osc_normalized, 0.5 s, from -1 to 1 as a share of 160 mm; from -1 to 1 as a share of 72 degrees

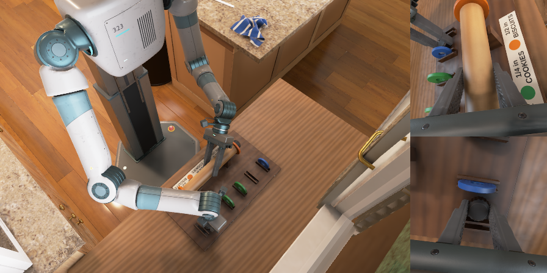R 641 -190 28, 0 0 -100, 100 0 0, 37. L 501 -36 71, 34 -69 -64, -88 0 -47, 49. Base. Camera 839 -405 1248, -34 35 -87, 72 70 -1

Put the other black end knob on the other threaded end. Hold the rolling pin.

[-0.140, 0.005, 0.264, 0.208, -0.023, 0.120, 0.58, -0.003, 0.024, 0.127, 0.000, 0.000, 0.000, 0.39, 0.000, 0.000, 0.000]
